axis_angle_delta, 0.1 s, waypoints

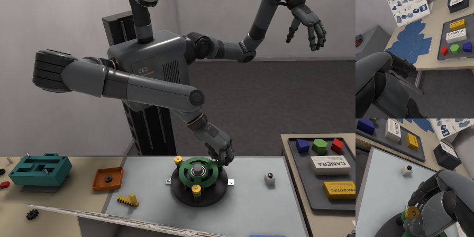R 487 -9 78, 0 1 -100, 92 39 1, 21, tips 16 27 124, 25 65 125, 6 64 125, -13 40 66. L 370 504 281, 0 0 -100, -100 0 0, 96, tips 17 13 122, 29 -106 123, 6 -107 125, -18 -107 121. Base. Camera 935 -371 663, -72 37 -58, 53 84 -12

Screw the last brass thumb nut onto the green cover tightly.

right position: 0.0 0.1 -0.1; rotation: 0.00 0.00 -1.00 23.0; gripper: 0.3; thumb: 0.3 2.6 -1.0; index: -0.1 -1.1 -0.4; middle: 0.0 -1.1 -0.6; ring: 0.0 0.0 -0.3
left position: -0.1 0.1 0.0
base: 0.0 0.0 0.0
